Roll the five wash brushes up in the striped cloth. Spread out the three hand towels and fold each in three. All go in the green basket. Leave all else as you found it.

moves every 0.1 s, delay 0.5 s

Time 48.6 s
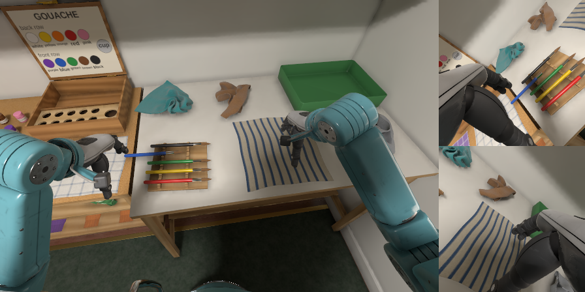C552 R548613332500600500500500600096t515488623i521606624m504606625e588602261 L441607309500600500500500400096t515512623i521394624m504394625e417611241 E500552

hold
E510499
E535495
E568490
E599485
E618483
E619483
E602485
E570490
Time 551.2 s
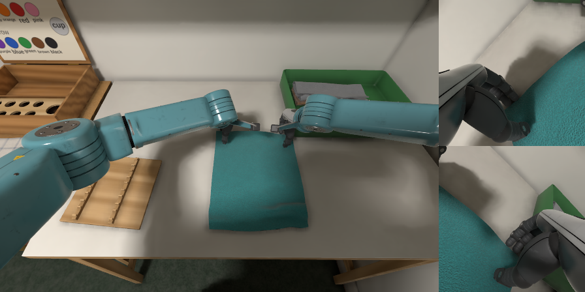C551 R552629354500600499507501600037t515522624i521573625m504574625e603555286 L506629358500600499496499400036t515478624i521428625m504426625e443569295 E500552

Rt499498501 Lm500501501
Rm500499500 Lt500502501i500501500m500502500
Lt500499501i500503500m500502500
Rt500501500i500498500m500498500 Lt500497500i500505499m500503500
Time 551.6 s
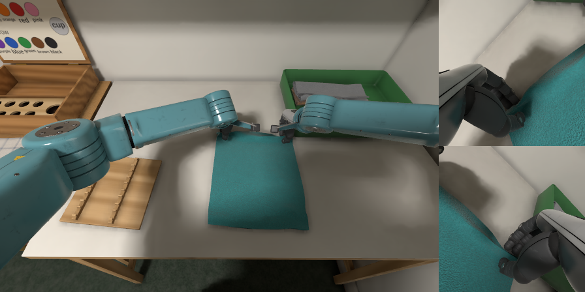C552 R552629354500600499507501600016t516535621i521565624m504569624e603555286 L506629358500600500496500400016t516465622i520436624m504432624e443569294 E500552

Rt500507498i499494499m500496499 Lt500490497i500508498m500505499
Rt501514495i499490497m500494498 Lt501487496i500510497m500506499
Rt501517494i499488496m500493498
Lt502488496i500509497m500504499
Rt501514495m500494499 Lt502487495i500510497m500504498
Rt501515494i500490497m500495499 Lt502485494i500511496m500505498
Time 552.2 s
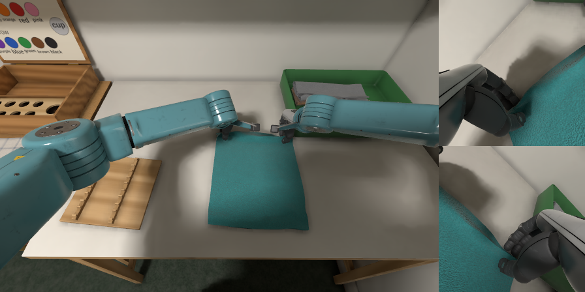C552 R552629354500600499507501600015t516535622i521564624m504566624e603555286 L506629358500600500496500400014t516465623i520437624m504435624e443569294 E500552

Ri500489497m500495499 Lt502484494i499512496m501506498
Rt501515494i500488497m500496499
Rt501516493i500488496m500496499 Lt502483493i499513495
Ri500487496m500495499 Li499514495m500506498
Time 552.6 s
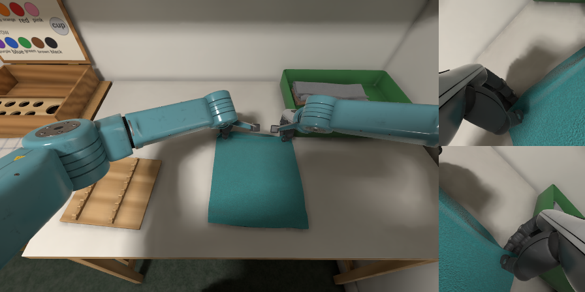C552 R552629354500600499507501600004t517541621i520559623m504561623e603555286 L506629358500600500496500400005t515460622i521441624m504439624e443569294 E500552

Rt501517493
Ri499487495 Lt502482493
R500502500t501518492i499486495m501495498 Li500514495m500506498
Rt501519492 Lm500507498
Li500515494
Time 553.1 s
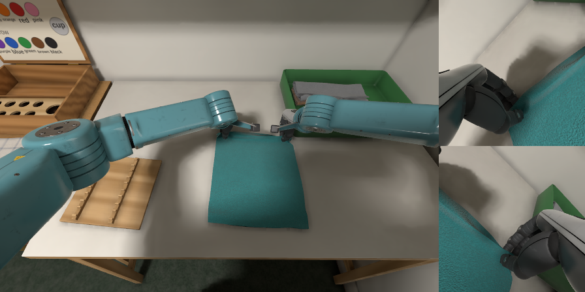C552 R552629354500600500507500600001t517542622i521558624m504557623e603555286 L506629358500600500496500400004t515460622i521441624m504440624e443569294 E500552

Rm500494498 Lt502481492
Ri499485494 Li499515494
hold
Rt501520491 Lm501508497
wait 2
R500499502 L499499502
R499497504500499500500 L498497504
R498495506 L498495506
R498495507500499500500m500494497 L498495506i498515494
R498496508 L498496506
R498498509500499500500 L498498507
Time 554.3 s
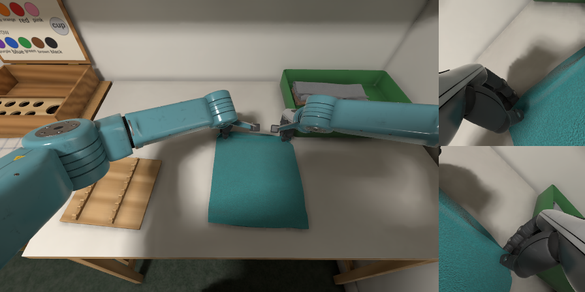C552 R552629354500600500507500600000t517542622i520558625m504556624e603555286 L506629358500600500496500400004t516460622i522441625m505441625e443569294 E500552

R498498510500499500500 L498499509i499516494
R497498511 L498499510
R497498513500499500500 L497498510500499500500
R497499514 L497499511t502480492
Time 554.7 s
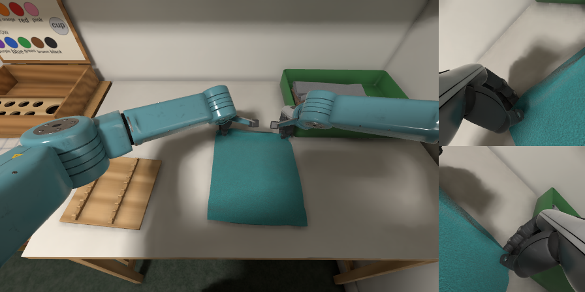C552 R551627356500600499506501600000t517542622i520558625m504556624e602554286 L505627360500600500496500400004t516460622i522441624m505441625e443568295 E500552

R498499515501499500500 L497499513
R497500516501499500500 L497499514
R497500516500499500500 L496499515t503479491m500508496
R496500516e486498507 L496500514500499500500
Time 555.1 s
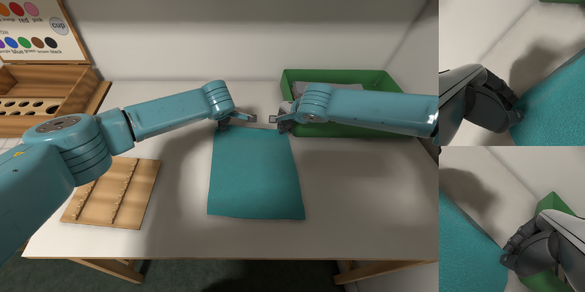C552 R550626360500600499505501600000t517542622i520558625m504555624e600554288 L504627363500600499496499400004t515460622i521441625m505441625e444567295 E500552

R498500511 L497500509
hold
L500500500501500500500
hold
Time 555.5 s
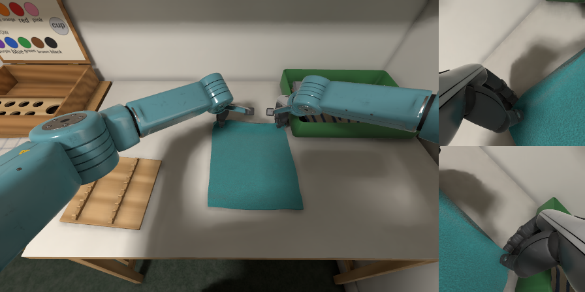C552 R549626367500600500503500600000t517542622i520558625m504555624e595554290 L502626368500600499497499400004t515460623i520441625m505441625e448566295 E500552

hold
R500495498502500500500 L500496498502500500500e492496502
R500490495504499500500 L500491496504500500500
R501488494505499500500 L500488494505500500500
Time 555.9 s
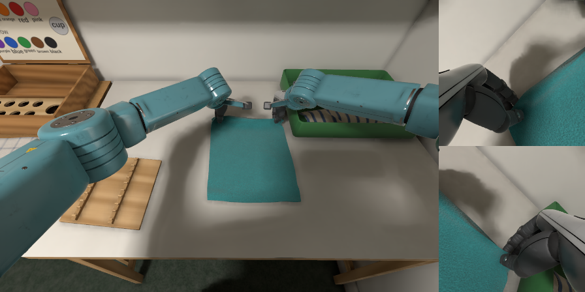C552 R548626371500600499503501600000t517542622i520558625m504555624e591554292 L502626372500600499498499400004t515460623i521441625m505441625e451565295 E500552

R500490494505500500500 L500489493505500500500
R500491493505500500500 L499491493505500500500
R500491492506500500500 L500491492505500500500
R500491492506500500500i500484494 L500491491505500500500i500517493
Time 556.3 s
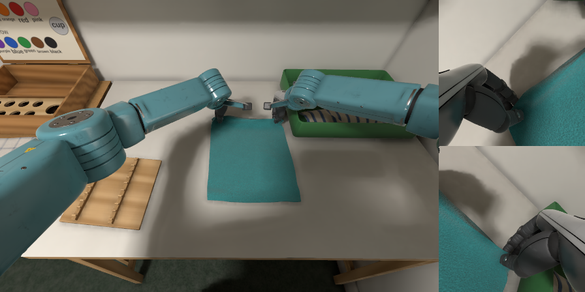C552 R548625371500600500503500600000t517542622i520558625m504555624e592553292 L502625372500600501498501400004t515460623i520441625m505441625e450565295 E500552

R500491491505500500500 L500492491506500500500
R500492490505500499500 L500493491506500500500
R500493490506500500500 L499494490506500500500
R499496490506500500500 L500495489505500500500
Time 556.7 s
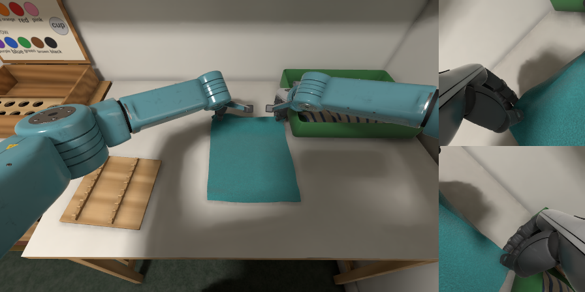C552 R548621368500600508502492600000t517542622i520558625m504555624e597552290 L501620370500600509498509400004t515460623i520441625m505441625e443564296 E500552

R500498489506500500500e507501495 L500497489505500500500
R500500488506500500500 L500499489506500500500
R500500488506500500500 L499501488507500500500
R500502487507500500500 L500502487507500500500
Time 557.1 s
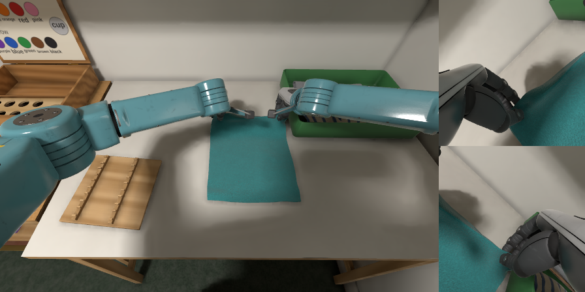C552 R548616365501599517502483599000t518542622i521558625m504555624e602552287 L501617366500598517498517402004t516460623i523441625m505441625e438565296 E500552

R500502487507500500500 L500502487507500500500e494504498
R500503487507500500500 L500502487507500500500
R499502487507500499500 L500502487507500500500
R499502487507500499500 L500503487507500500500
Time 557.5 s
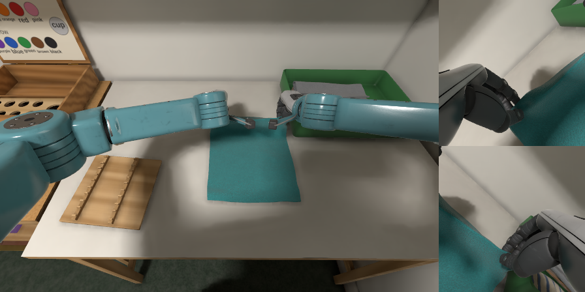C552 R548615361500597526502474597000t518542622i521558625m504555624e606553284 L501615362500597526498526403003t516459622i523441625m505440625e434566295 E500552

R500503487507500500500 L500503487507500500500i497517493
R500504489506500500500 L500504488506500500500
R500505490506500500500 L499505489506500500500t502481492
R500506490506500500500e501507496 L499506490507500500500
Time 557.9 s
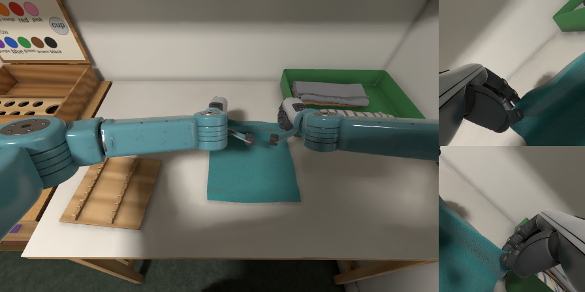C552 R548616355500593536502464593000t518542622i521558625m504555624e609556281 L501616356500593536498536407003t516459622i523441625m505440626e431568294 E500552

R500507490507500500500 L500507490507500500500
R500508490507500500500 L500508490506500500500
R500510490506500500500 L500509491506500500500
R500511491506500500500 L500510491506500500500e502508496
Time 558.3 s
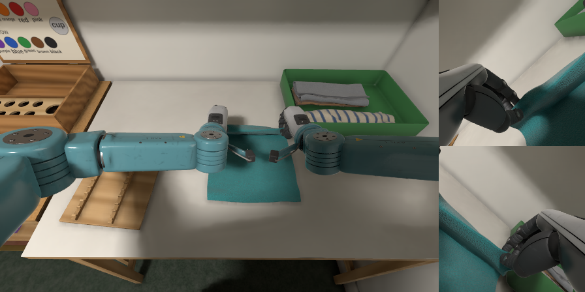C552 R548616351501590544502456590000t518543622i521558625m504555624e611560278 L501616352501590544498544410003t516459622i521440625m505440626e429572292 E500552

R499510493506500500500 L500509492506500500500e503507497
R499506496504500500500 L500506495504500500500e502505498
R500502498m501494498 Le501502499
hold
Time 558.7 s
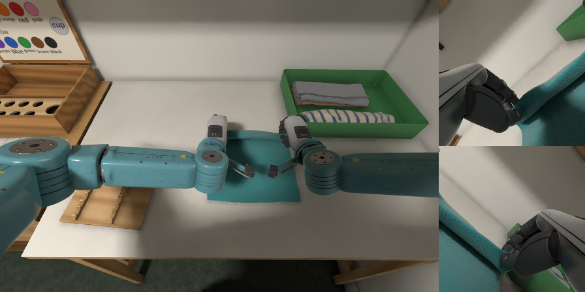C552 R548619347501584554502446584000t518543622i521558625m504555624e611564276 L501619347501585553498553416003t515458622i520440626m505440626e429576290 E500552

Rt500519491
Rt500520491i498483493
Rm500494497
Ri499483493
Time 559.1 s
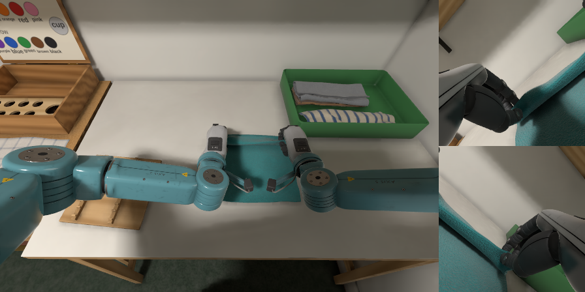C552 R548622344501580560502440580000t518543622i521558625m504555624e610568274 L501623344501580560498560420003t515458622i520440626m505440626e429579288 E500552

hold
hold
hold
R500500498 L500500498
R500500496 L500500496t502483493m500509496
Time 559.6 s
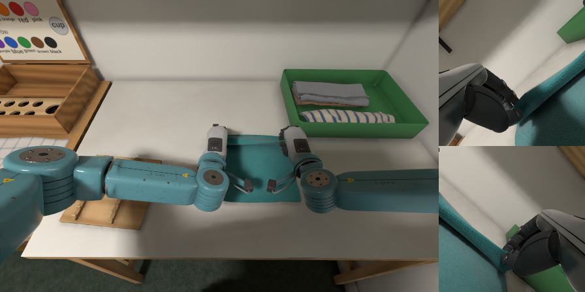C552 R548623344501580560502440580000t517543622i520559625m504555624e611568274 L501623344501580560498560420003t515458622i520440626m505440626e429579288 E500552

R500500496t500514495i499486495m501496499 L500500496t502485494i500516494m500508496
R500500497499500500500t498501499i500495498m500501500 L500500497t502486494i500515494
Rt498492502i500500499m500504501 L500500498499500500500t501491497i500512496m500506497
R500499499499500500500t497491502i500500499m500504501 L500499499t500502500i499504498m500502498
R500498499499500500500t498488502i500504500m500507501 L500498500499500499500t500509502i500499499m500499499
R499498499499500500500t499494501i500503501m500504500 L500499500498500499500t500509503i500498500m500498500
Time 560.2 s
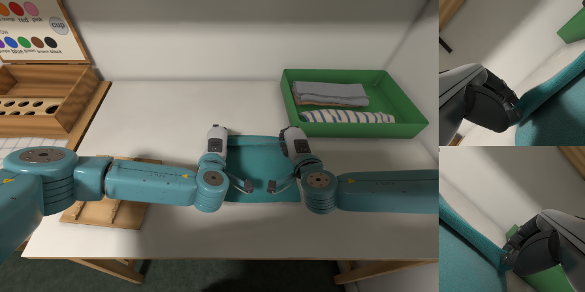C552 R548623343501580560502440580000t518543622i521559625m504555624e611569274 L501623344501580560498560420003t515458622i520440626m504440626e429579288 E500552

R499499500499500500500t500495500i500505501m500505500 L500499499t500511502i500494500m500495500
R500499499498500500500t500499500i500502500m500502500 L500498499499500500500t500507500i500496500m500497500
R500498499496500500500t500494500i500506500m500506500 L500497499497500501500t500507500i500494500m500494500
R500496498494500500500t500499500i500501500m500501500 L500497498494500501500t500501500i500499500m500498500
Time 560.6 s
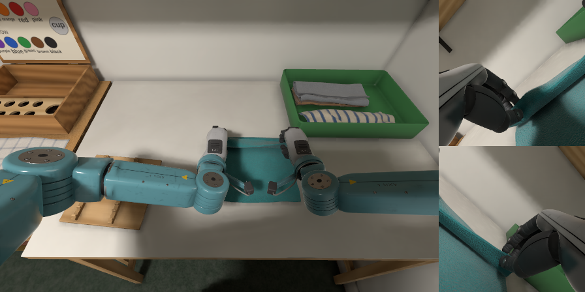C552 R548622342501581559502441581006t516537624i521558625m504558625e611568274 L501623343501581559498559419005t515460622i521440626m504440626e429579288 E500552

R500495498493500500500t500494500i500506500m500506500 L500496497493500500500t500505500i500494500m500494500
R500495497493500500500t500499500i500501500m500501500 L500495497493500500500t500502500i500498500m500498500
R501495496493500500500t500493500i500507500m500506500e502489503 L500495496493500500500t500507500i500493500m500493500
R500495496493500500500t500492500i500508500m500508500 L500495496493500500500t500507500i500493500m500493500
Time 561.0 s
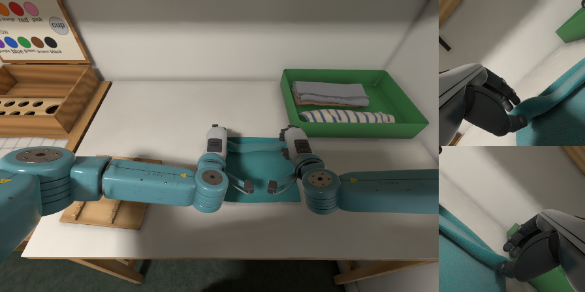C552 R548622341501582557502443582019t515530625i521563626m504564625e611568274 L501622342502582557498557418020t515471625i521436625m504436625e429579288 E500552

R500496497
L500498499
R500500500
hold
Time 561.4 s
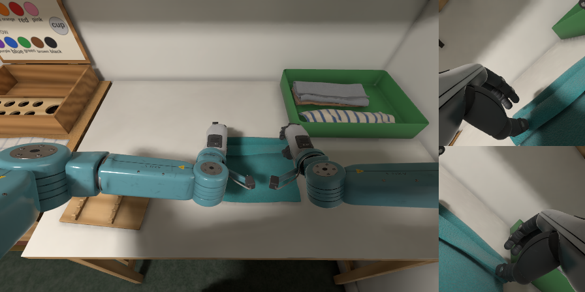C552 R548620340501587549502451587028t515525625i521568625m504569625e613565274 L501620341501587550498550413030t515476624i521431625m504431625e428577289 E500552

hold
hold
R500500495497500500500 L500500495497500500500e500497501
R500500490495500500500 L500501490495500500500e500497501
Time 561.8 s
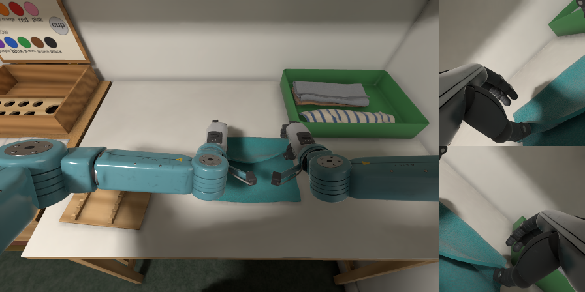C552 R548619339501590544502456590043t515518625i521576625m504576625e613562275 L501619340501590544498544410043t515482624i521424625m504424625e427576290 E500552

R500500487495500500500 L500500487494500500500
R500501486495500500500 L500501486494500500500
R499501485494500500500 L500501485495500500500
R499501484494500500500 L500501484494500501500
R500500483493500500500 L500500483493500501500
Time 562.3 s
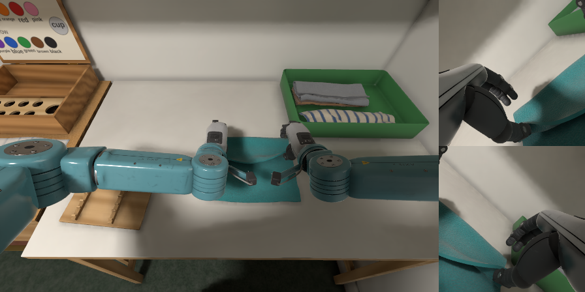C552 R548619338501591542502458591043t515518625i521576625m504576625e613561275 L501619339501590543498543410043t515482624i521424625m504424625e427576290 E500552

R500500482491500500500 L500500482491500500500
R500500481490500500500 L500500481491500500500e500499501
R499500480490500500500 L500500480491500500500e501498501
R499500480491500501500 L500500480490500500500
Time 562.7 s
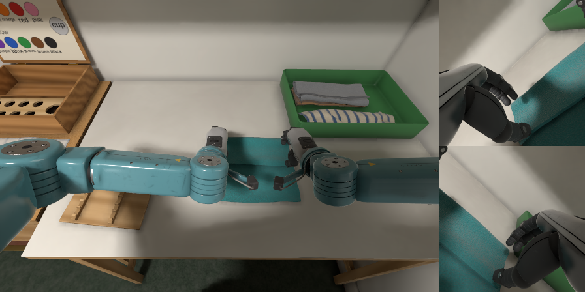C552 R548619332501594535502465594043t515518625i521576625m504576625e615561274 L501620333501594535498535406043t515482624i521424625m504424625e426576290 E500552

R500501480491500501500e502494499 L500501480490500500500
R500502481492500500500 L499502481492500501500
R500502482493500500500 L500502481493500501500
R500503482493500500500 L500503482493500500500
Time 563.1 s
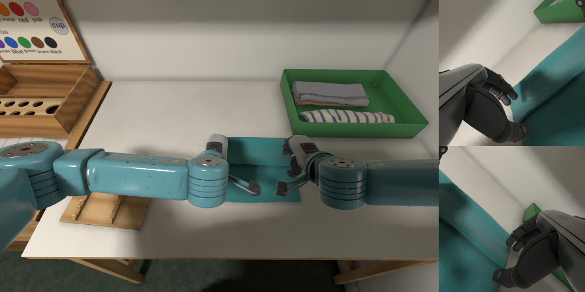C552 R548620324501597524502476597043t515518625i521576625m504576625e616559272 L501620324501597524498524403043t515482624i521424625m504424625e426576289 E500552

R499504484493500500500 L500504484494500500500
R499503490 L499503491496500500500
hold
hold
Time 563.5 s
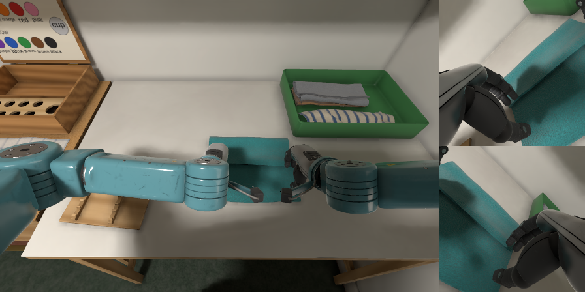C552 R547620314500599511502489599043t515518625i521576625m504576625e617557272 L501620315500599511498511401043t515482624i521424625m504424625e426577289 E500552

hold
R500506501 L501506500
R500513501 L501513500
R500515500 L500516500
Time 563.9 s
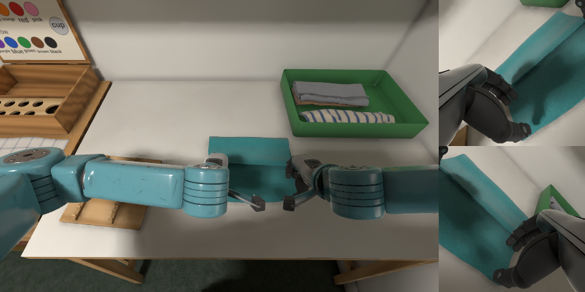C552 R547621308500600503502497600043t515518625i521576625m504576625e618558271 L500622309500600503498503400043t515482624i521424625m504424625e426579288 E500552

R500514500 L499514500e500502498
R500511499 L500511500
R500507500 L500507501
R500504500
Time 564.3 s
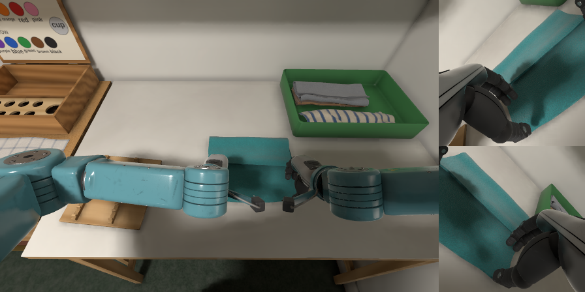C552 R547623308500600503502497600043t515518625i521576625m504576625e618558271 L501623309500600502498502400043t515482624i521424625m504424625e426579288 E500552

Rm500499500
hold
Rt501502500i500498500m500498500 Lt500498500i500502501m500501501
Rt501506499i500497500m500499500 Lt500494499i500502500m500501500
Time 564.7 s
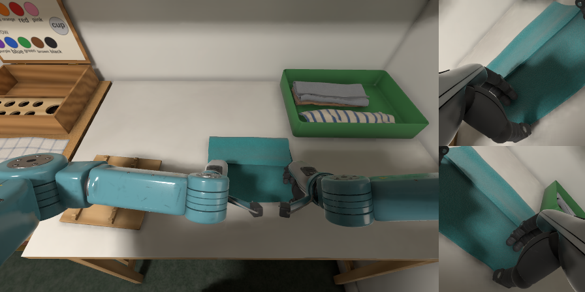C552 R547628308500600503502497600043t515518625i521576625m504577625e617561271 L501629309500600503498503400043t515483624i521424625m504424625e426581287 E500552

Rt501510498i500495499m500498499 Lt501488498i500506499m500503499
Rt501512498i500494499m500497499 L500503499t501486497i500508498m500504499
Rt501510499i500494499m500497500 Lt501488498i500508499m500504500
Rt501509498i500493499m500496500 Lt501491498i500507499m500504500
Rt500508498i500492499m500495500 Lt500493499i500507499m500505500
Rt500505499 Lt500496500
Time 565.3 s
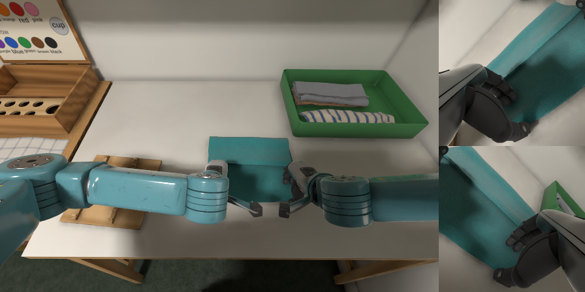C552 R547629308500600503502497600039t515521624i521574625m504575625e617561271 L501629309500600503498503400039t515479624i521425625m504425625e426581287 E500552

Rm500497500 Lt500499500m500503500
Rt500500501 Lt500501501
Rt500500501i500498500m500498501 Li500502501
Li500502500m500502500
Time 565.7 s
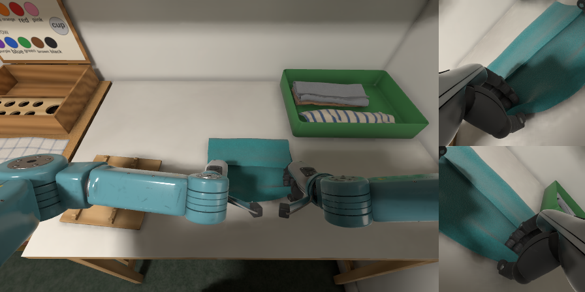C552 R547629308500600503502497600021t516533622i521568624m504571624e617562271 L501629309500600503498503400018t516465621i521433624m504430624e426581286 E500552

Rt500502500i500497500m500498500 Lt500496499i500504499m500503500
Rt500504499i500496500m500497500 Lt500492498i499506499m500504500
Rt500506498i500495499m500497499 Lt500490497i499507499m500505500
Rt500508497i500493498m500496499 Lt501486495i499510497m500506499
Rt501510497i500492498m500496499 Lt501486494i500511496m500507498
Rt501511496i499491497m500495499 Lt502487495m500506498
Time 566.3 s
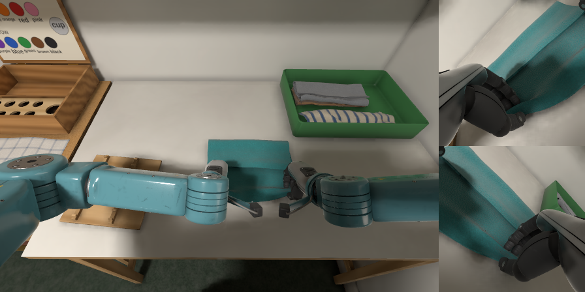C552 R547629308500600503502497600013t516536622i521563624m504566624e617561271 L501629309500600503498503400015t516465622i521436624m504434624e426581286 E500552

Rt501512495i499489496m500495499 Lt502487495i500510497m500506498
Rt501514494i499488496m500495499 Lt502486494
Rm500495499 Lt501485494i499511496m501506498
Rt501515494i500487496 Li499512496m501506498
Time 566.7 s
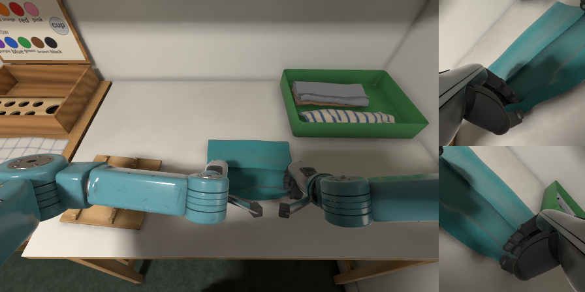C552 R547629308500600503502497600006t516541621i521560624m504563623e617562271 L501629309501600503498503400005t516459621i520441624m504437624e426581287 E500552

Ri500487495m501494498 Lt502484494
Rt502516493i499486495 Lm500507498
hold
Rm500494498 Lt502483493i500513495
Rt502517493 Lm500507497
Rm500494498
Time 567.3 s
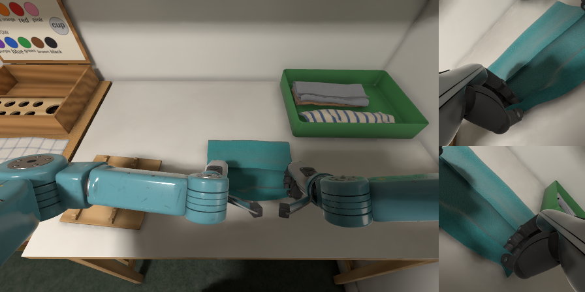C552 R547629308500600503502497600001t516543621i521559624m504560624e617561271 L501629309501600503498503400003t516458621i520442624m504440624e426581286 E500552

Ri500485495
R501502500i500485494m500493497
Rt502518492
Ri500485494
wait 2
R500498500498500500500 L499499501498500501500
R500494501497500500500 L499495501497500501500
R500491503496500500500e500489504 L500491502496500500500i499514495
R501489504496500500500m501494498 L500489503496500500500m501507498
R500489504496500500500i498484494 L500490505497500500500
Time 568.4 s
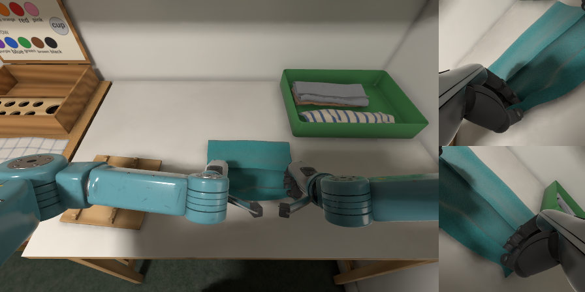C552 R547629308500600503502497600000t517543622i521558625m504558624e617561271 L501629309501600503498503400002t516458622i521442624m504440624e426581287 E500552

R500491505496500500500 L500491505497499500500t502481492
R500490506495500500500 L500490505495499500500i499514495m500507497
R500490506494500500500t502519491m500494497 L500490507494500500500
R501490508494500500500 L500490508493500500500i499515494
